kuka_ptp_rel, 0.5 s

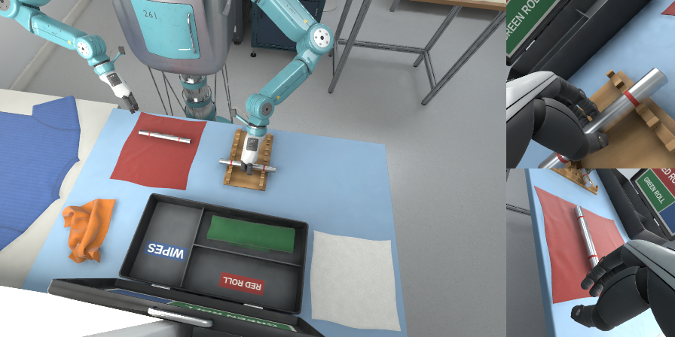R joints 39 62 -80 138 19 -51 42, 293 -145 908, 2 2 -100, 71 71 2, 24, tips 15 27 125, 21 66 125, 4 66 125. L joints 27 60 -47 105 31 -51 47, 466 331 881, 0 0 -100, -100 1 0, 14, tips 16 -32 124, 23 -61 125, 3 -61 126. Torso joints 391. Base. Camera 894 385 1683, -46 -4 -89, -14 99 3

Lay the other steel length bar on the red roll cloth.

R: PTP_REL {A1 -0.03, A2 0.04, A3 -0.01, A4 -0.01, A5 -0.03, A6 0.06, A7 0.01}
R: GRIP(24.3)
L: PTP_REL {A1 0.43, A2 0.24, A3 0.21, A4 0.61, A5 0.54, A6 -0.74, A7 -0.13}
L: GRIP(0.0)
